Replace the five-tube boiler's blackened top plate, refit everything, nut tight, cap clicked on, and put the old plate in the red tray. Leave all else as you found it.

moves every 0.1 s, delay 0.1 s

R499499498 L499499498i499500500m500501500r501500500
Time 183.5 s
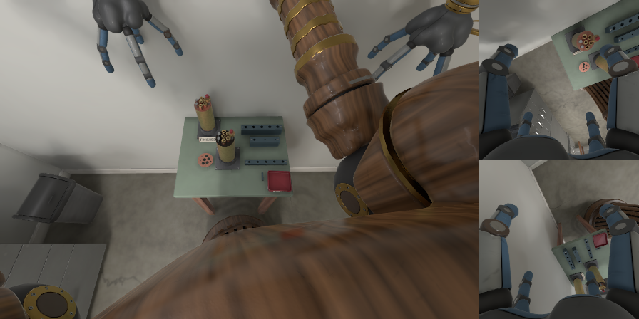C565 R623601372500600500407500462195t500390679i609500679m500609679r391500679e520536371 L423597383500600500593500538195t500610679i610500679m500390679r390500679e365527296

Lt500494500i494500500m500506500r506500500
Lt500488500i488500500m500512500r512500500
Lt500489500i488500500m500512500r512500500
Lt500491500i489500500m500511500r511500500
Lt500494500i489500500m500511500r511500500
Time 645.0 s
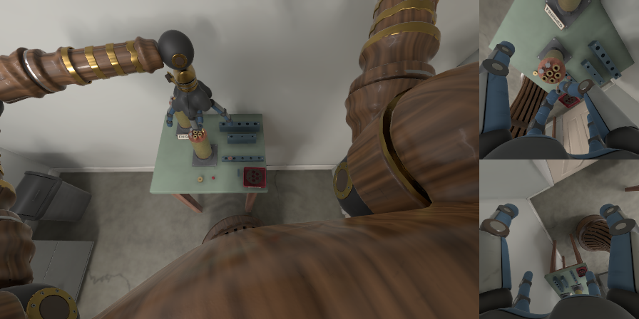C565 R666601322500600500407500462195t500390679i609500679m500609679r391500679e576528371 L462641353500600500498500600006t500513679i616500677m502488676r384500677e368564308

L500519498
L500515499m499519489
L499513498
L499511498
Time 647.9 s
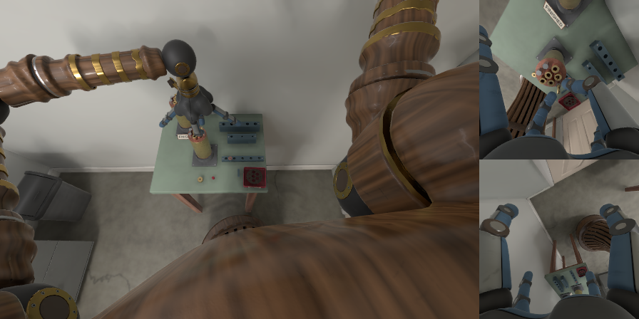C565 R666601321500600500407500462195t500390679i609500679m500609679r391500679e576528371 L462642353500600500498500600022t500521679i646500658m500479679r356500660e368564307

L499492499r496500496
Lr497500497
hold
hold
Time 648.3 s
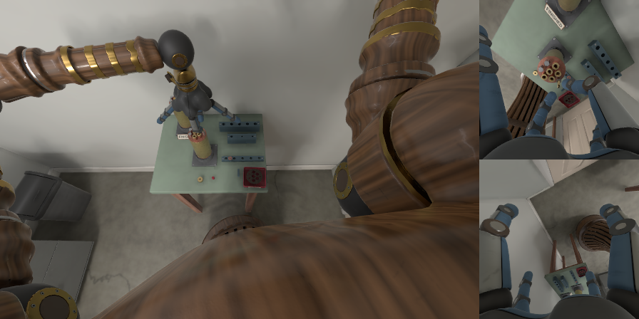C565 R666601321500600500407500462195t500390679i609500679m500609679r391500679e576528371 L462640353500600500498500600022t500521679i646500658m500479679r358500662e368563307

Lm500499500r495500496
Lt500513505m500487505
Lt500541509m500458509
Lt500568505m500430505
Lt500568497m500426496
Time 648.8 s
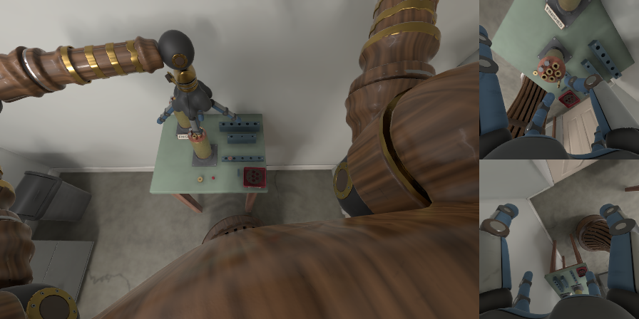C565 R666601321500600500407500462195t500390679i609500679m500609679r391500679e576528371 L462640353500600500498500600096t500559688i646500658m500443688r354500657e368563307

Lt500549492m500447491
Lt500527492
Lt500512496r501500500
hold
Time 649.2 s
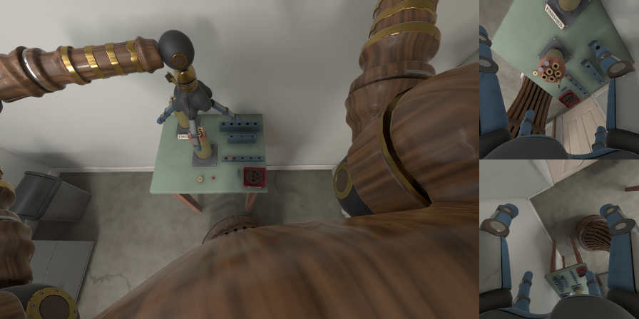C565 R666601321500600500407500462195t500390679i609500679m500609679r391500679e576528371 L462640353500600500498500600195t500610679i646500658m500392679r354500657e368563307

hold
L499495498500502500500t500497500m500501500
L500489498500504500500t500485500m500507500r499500500
L503484498500508500500t500487500m500512500
